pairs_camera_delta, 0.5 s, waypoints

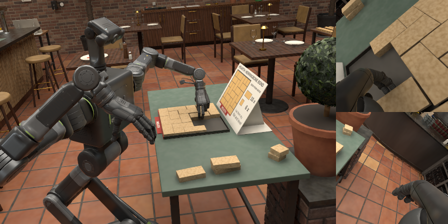R -104 76 916, 7 91 41, 99 -4 -9, 96, tips 15 -12 123, 21 106 124, 4 106 125, -13 107 122, -28 104 102. L 184 4 1797, 4 80 59, -12 -58 80, 65, tips 15 -7 125, 24 -87 126, 7 -87 126, -10 -41 64, -22 -40 57. Base. Camera 783, -7 -91 -41

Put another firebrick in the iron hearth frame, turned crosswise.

R: position x=+0 y=+0 z=+0 | L: position x=-1 y=-3 z=+8 rotation rx=+0.0 ry=+0.0 rz=+0.1 grip=-3 thumb thumb_x=+0 thumb_y=+0 thumb_z=+0 index index_x=-1 index_y=+2 index_z=-1 middle middle_x=-1 middle_y=+2 middle_z=-1 ring ring_x=+0 ring_y=+1 ring_z=+2 little little_x=+1 little_y=+1 little_z=+3 | base forward=+0 left=+0 turn_left=+0.0
